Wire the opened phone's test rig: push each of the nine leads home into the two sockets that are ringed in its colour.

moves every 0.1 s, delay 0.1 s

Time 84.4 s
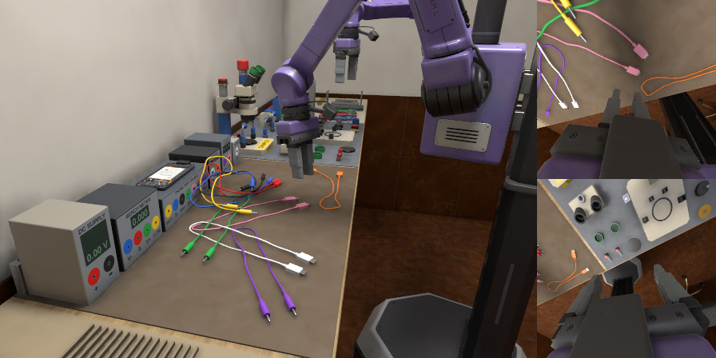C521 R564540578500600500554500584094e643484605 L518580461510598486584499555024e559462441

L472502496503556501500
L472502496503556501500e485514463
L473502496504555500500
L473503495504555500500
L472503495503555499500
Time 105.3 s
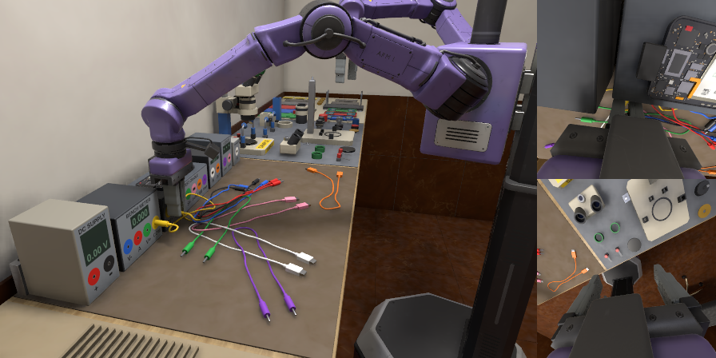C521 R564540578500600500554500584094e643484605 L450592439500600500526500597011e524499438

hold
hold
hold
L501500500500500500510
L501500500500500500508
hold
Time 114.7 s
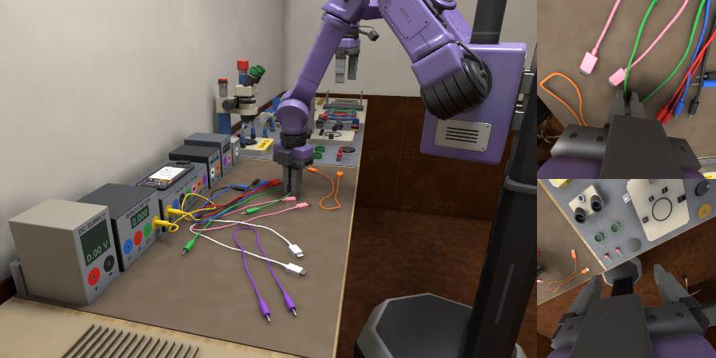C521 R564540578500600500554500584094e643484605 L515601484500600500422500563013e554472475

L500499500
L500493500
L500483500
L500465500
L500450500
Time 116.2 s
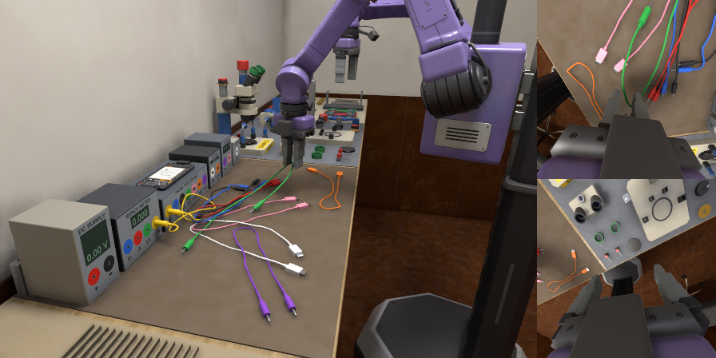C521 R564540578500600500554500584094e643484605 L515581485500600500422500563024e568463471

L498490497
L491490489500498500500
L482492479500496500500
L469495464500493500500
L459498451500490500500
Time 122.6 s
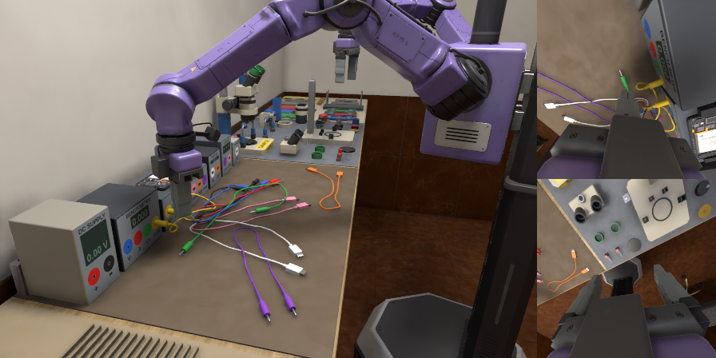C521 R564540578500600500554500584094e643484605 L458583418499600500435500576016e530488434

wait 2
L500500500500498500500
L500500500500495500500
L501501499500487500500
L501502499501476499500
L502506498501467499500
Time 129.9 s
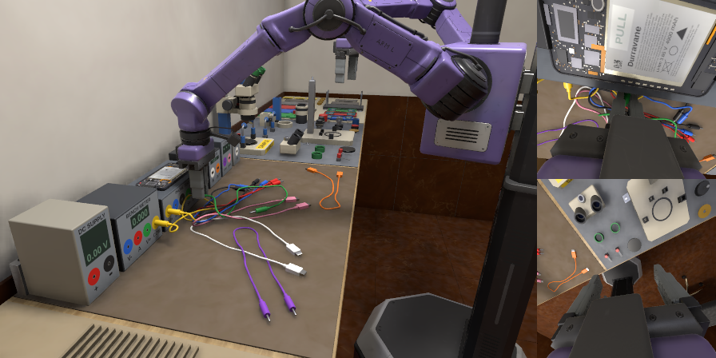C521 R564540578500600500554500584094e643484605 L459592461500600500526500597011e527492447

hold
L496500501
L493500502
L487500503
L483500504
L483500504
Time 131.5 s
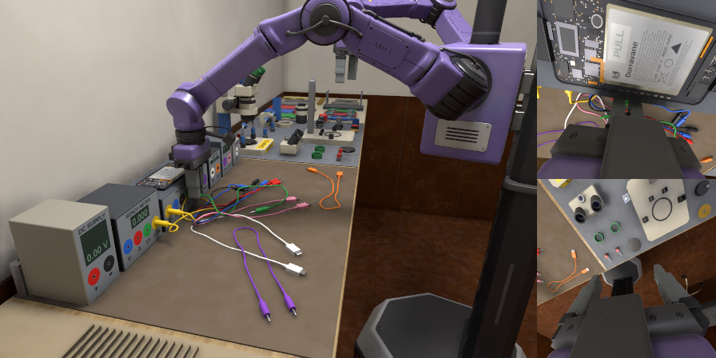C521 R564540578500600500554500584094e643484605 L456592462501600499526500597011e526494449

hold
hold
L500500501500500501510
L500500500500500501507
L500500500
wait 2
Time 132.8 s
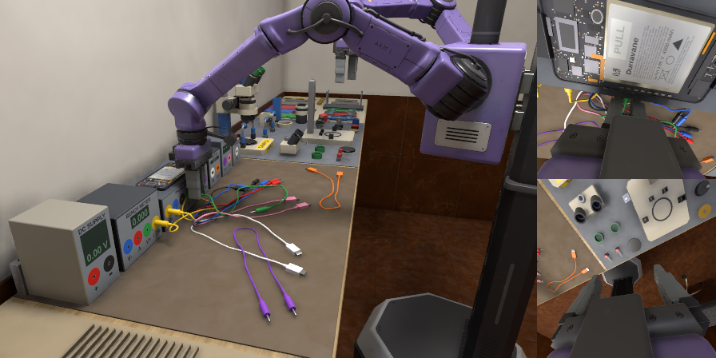C521 R564540578500600500554500584094e643484605 L457593461501600499526500597018e527493448

hold
L500500500500500500483
hold
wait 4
L498500501
L496500501
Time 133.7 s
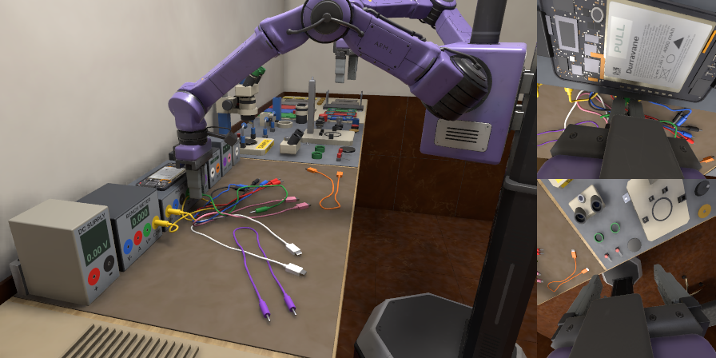C521 R564540578500600500554500584094e643484605 L457593461501600499526500597011e527493448

L492500502
L488500503
L487500503
L486500503
hold
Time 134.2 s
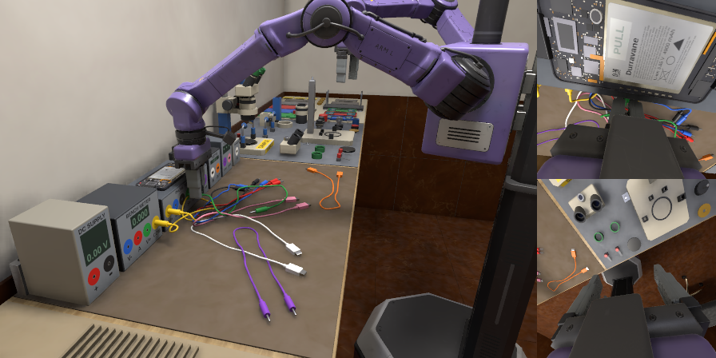C521 R565540578500600500554500584094e643484605 L457592461503600499526500597011e525496449

L487500503
L491500502
L495500501
L498500501
L501500500
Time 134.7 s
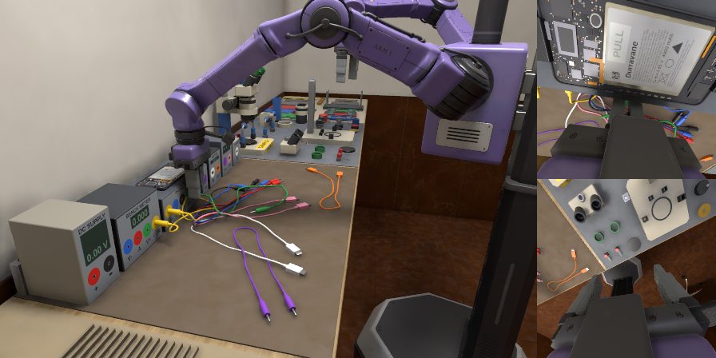C521 R564540578500600500554500584094e643484605 L456593462502600499526501597011e526495449

hold
hold
hold
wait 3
L501499500500500500510
L501499500500500500508
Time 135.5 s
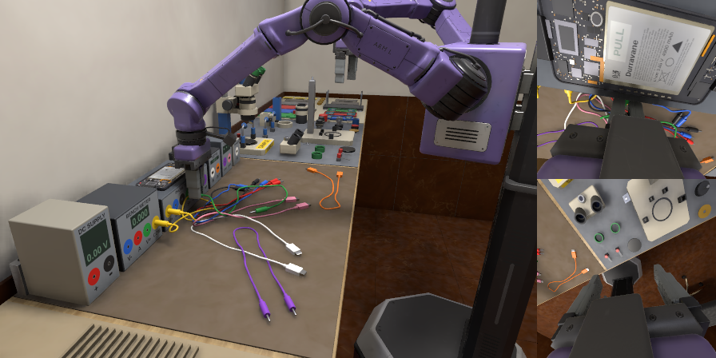C521 R564540578500600500554500584094e643484605 L456593462501600499526500597016e526494448

hold
hold
L500498500
L500495500
L503487499
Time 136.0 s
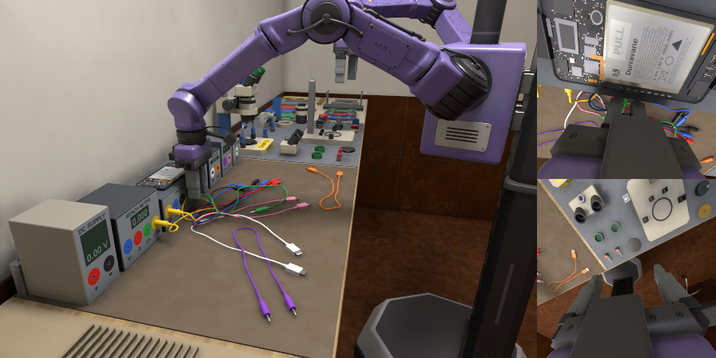C521 R564540578500600500554500584094e643484605 L457592462501600499526500597019e527493448

L508478498500499500500
L520474497500495500500
L534476496500487500500
L551485495500475499505
L567494496500463499500
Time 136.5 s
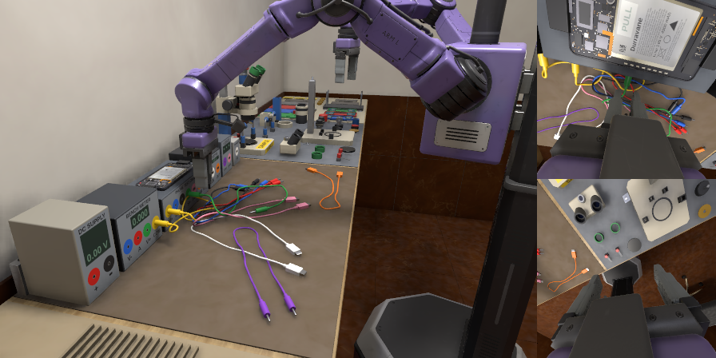C521 R564540578500600500554500584094e643484605 L465584461500600500515500599024e534482447

L575502496500455498500
L577508496500453498500
L565510496500459498500
L547509497500470499500
L528506498500481499500
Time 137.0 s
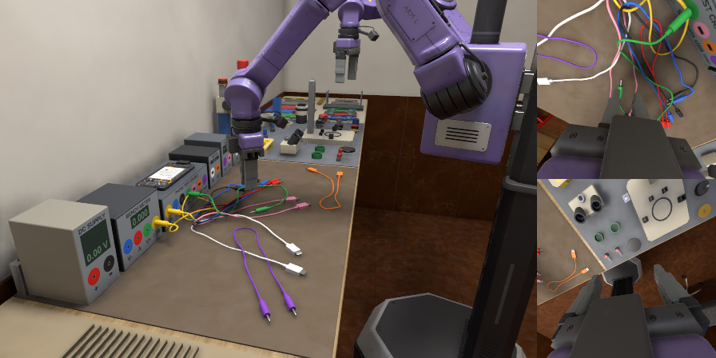C521 R564540578500600500554500584094e643484605 L493586459502600501458500591024e547469453

hold
hold
hold
hold
L501505502500502500496
L501511504501505500500
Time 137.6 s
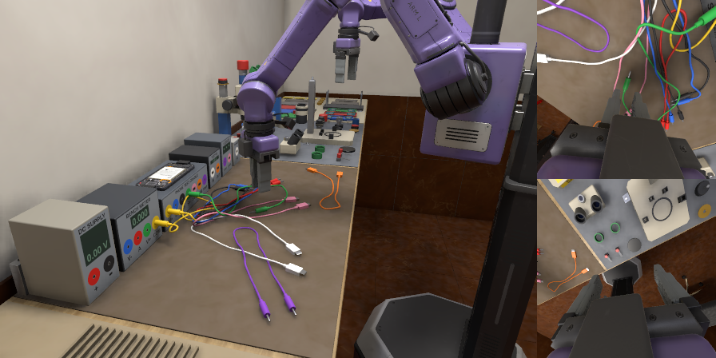C521 R564540578500600500554500584094e643484605 L495587459502600501453500588024e549469454

L502522505501507500500
L502531505500508500500
L502530503
L501524501500503500500
L501513499
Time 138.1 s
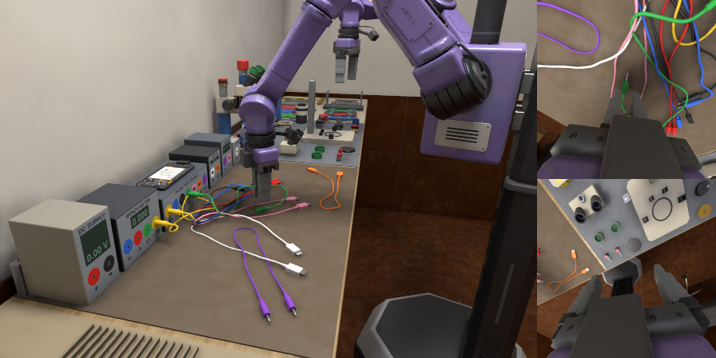C521 R564540578500600500554500584094e643484605 L496596460503600501460500592020e543473455

L502506497
L502502496
hold
L501503498
L501506499
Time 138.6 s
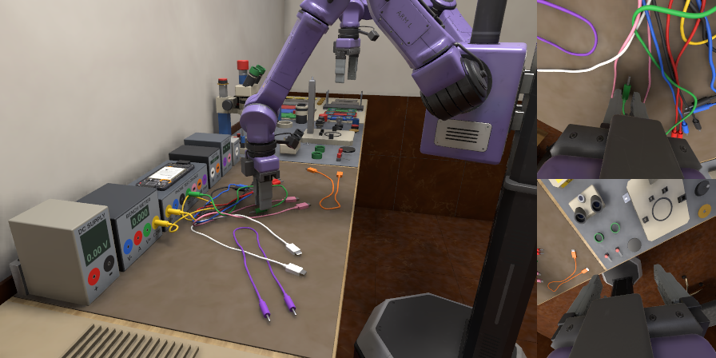C521 R564540578500600500554500584094e643484605 L496598460503600501461500592020e542474454

L501508499
L500509500
hold
hold
L500501500
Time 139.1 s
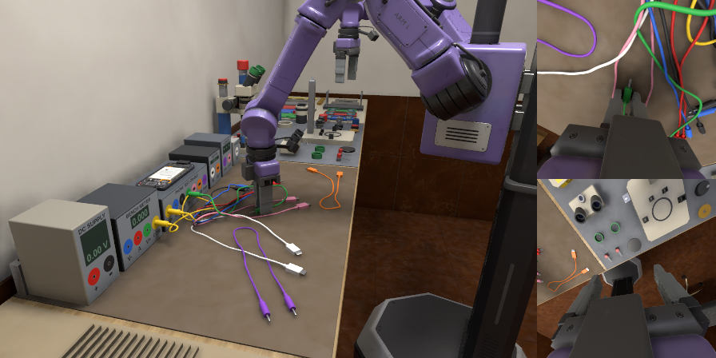C521 R564540578500600500554500584094e643484605 L496601459503600501461500592020e540476454

hold
L501500500500500500481
hold
hold
hold
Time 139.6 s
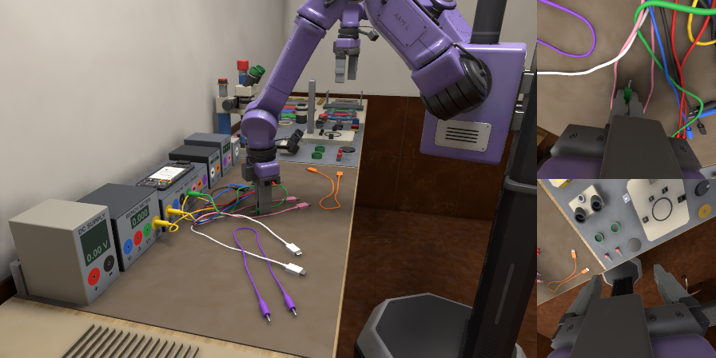C521 R564540578500600500554500584094e643484605 L497601459503600501461500592011e540476454

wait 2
L500494500
L499487499
L498470498500501500500
L496457495500502500500
L488452486500506500500
L477458474499511501500
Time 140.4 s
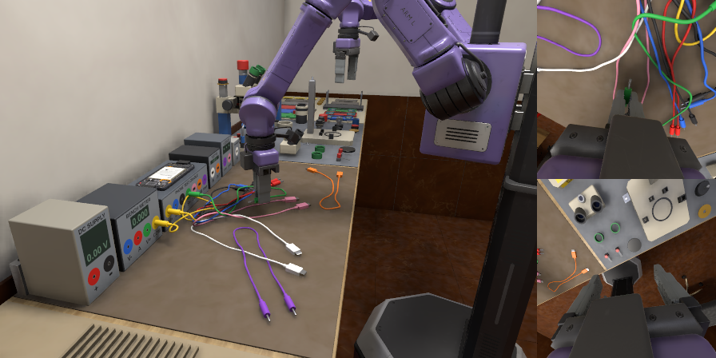C521 R564540578500600500554500584094e643484605 L495590458502600501463500593011e546470452

L463472460499517501500
L453486449499521502500
L447495442499524502500
L445499439499525503500
L445500438499526503500e475532454
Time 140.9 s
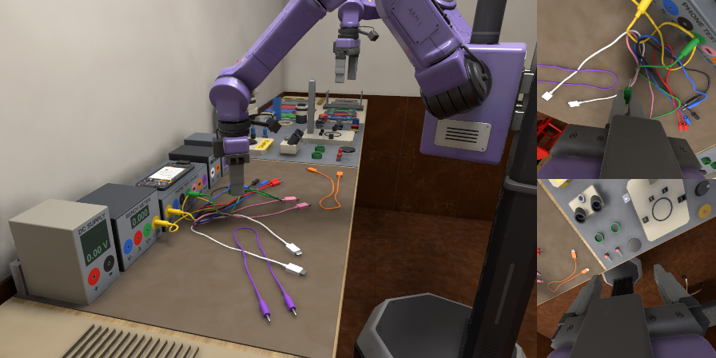C521 R564540578500600500554500584094e643484605 L478583440501600500489500599011e542474438

L445500440500526503500
L445501444500524503500
L446502450500522503500
L453505463499516502500
L462509477499511502500
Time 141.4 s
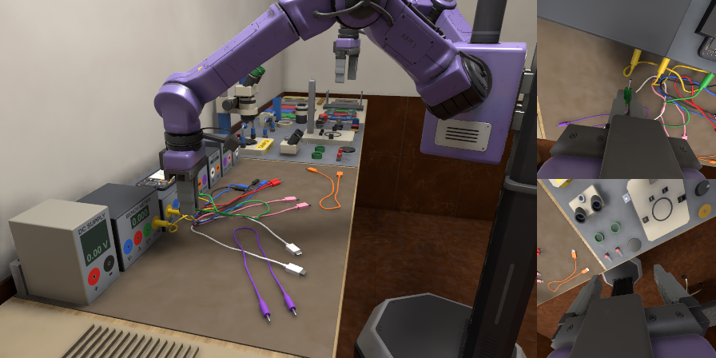C521 R564540578500600500554500584094e643484606 L456583419498600501521499598011e532490424

L475518490
L485525497
L493525501
L497520501
L499512501
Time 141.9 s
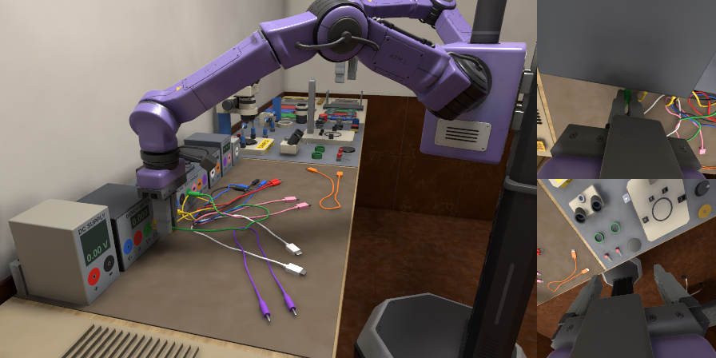C521 R564540578500600500554500584094e643484605 L450591416497600500526500597011e527500424

hold
hold
hold
hold
L497500501
L494500502
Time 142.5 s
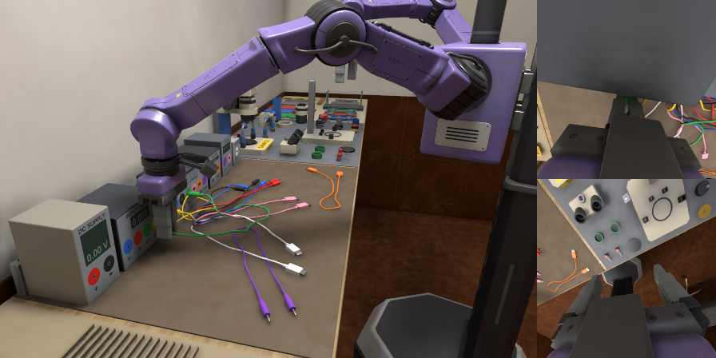C521 R564540578500600500554500584094e643484605 L450593416497600500526500597011e526501424

L491500503
L491499503
L493500502
hold
hold
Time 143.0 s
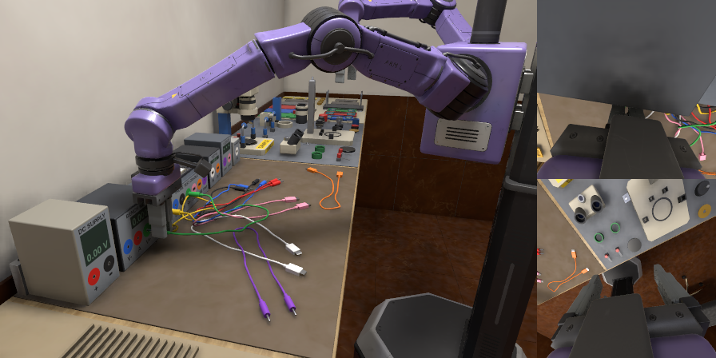C521 R564540578500600500554500584094e643484605 L447593417497600500526500597011e525504425

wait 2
L497500501
L494500502
L488500503
L483500505
L483500505
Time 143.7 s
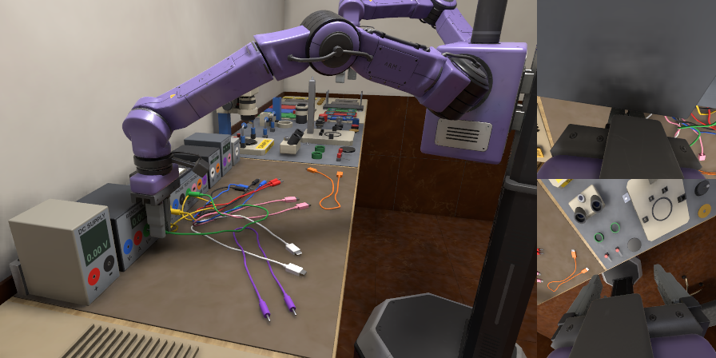C521 R564540578500600500554500584094e643484605 L445593417498600500526500597011e523507427

L485501504
L487501503501500502500
hold
L493501502
L496501501
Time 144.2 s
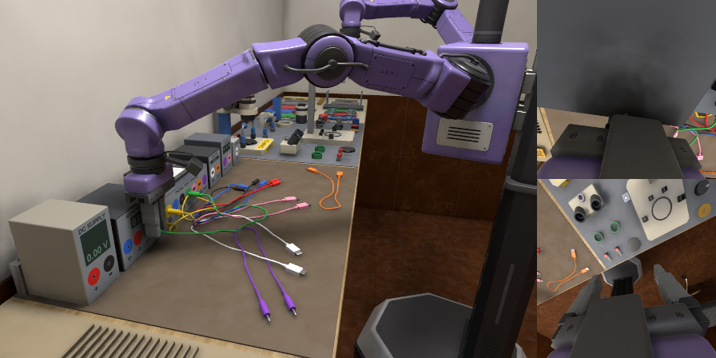C521 R565540578500600500554500584094e643484605 L444593418499600500526500597011e522511428

L499501500
L502501500
hold
hold
L502500501
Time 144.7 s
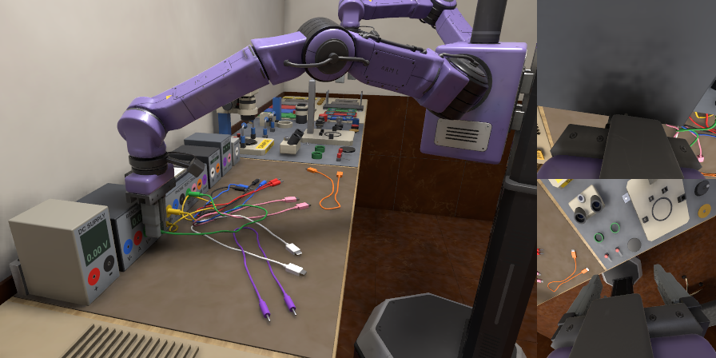C521 R564540578500600500554500584094e643484606 L444593418497600501526500597011e523507427

hold
hold
hold
L502500500500500500510
L502500500500500500508
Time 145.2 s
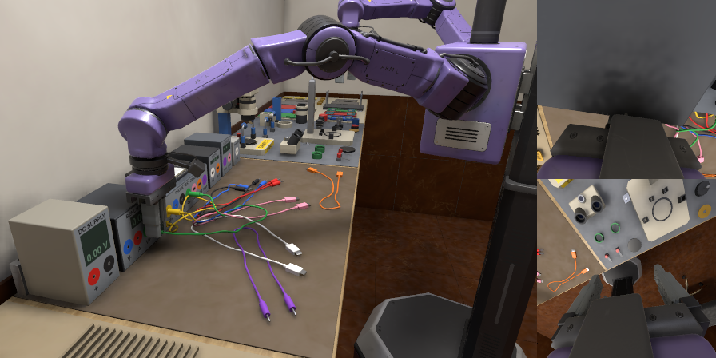C521 R564540578500600500554500584094e643484605 L444593418497600501526500597021e523506427

hold
hold
L500498500
L500494500
L503486500
L508477499
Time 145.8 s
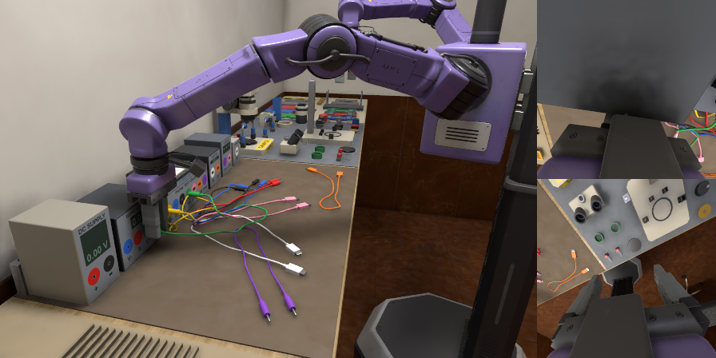C521 R564540578500600500554500584094e643484605 L444592418497600501526500597019e524505426

L516473504500505500500
L525476513500512499500
L533484529500524499505
L540491546500535499500
L543496559500544499500
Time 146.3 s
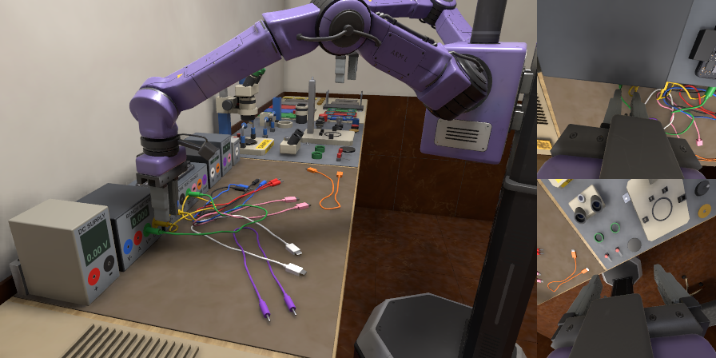C521 R564540578500600500554500584094e643484605 L452584422497600501540500592024e531491424

L545498567500549499500e520470502
L546499570499551499500e517476503
L546500572500552499500
L546500572500553499500
L546500572500553499500
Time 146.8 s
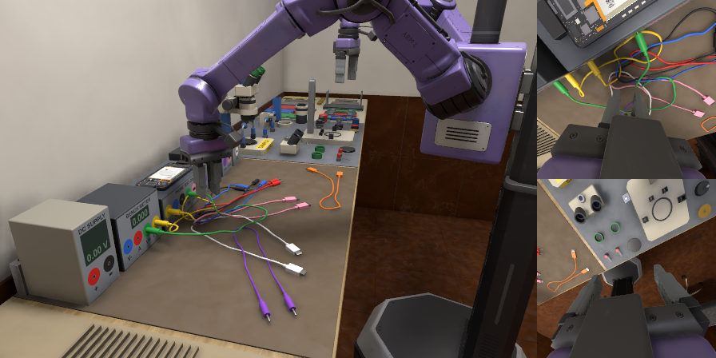C521 R564540578500600500554500584094e643484605 L470583449499600502588500548024e538481426

L546500572500552500500
L547500571500552500500
L547500571500552500500
L547502571500552500500e495500519
L544505569500550500500e492504522
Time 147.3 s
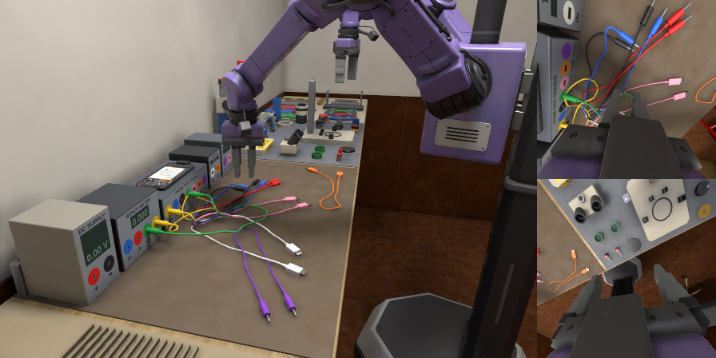C521 R564540578500600500554500584094e643484605 L488583477500600501597500478024e539478432

L542509565500547500500e489507526
L535511554500539500500e489508525
L525510538500528499500
L515507522500516499500
hold
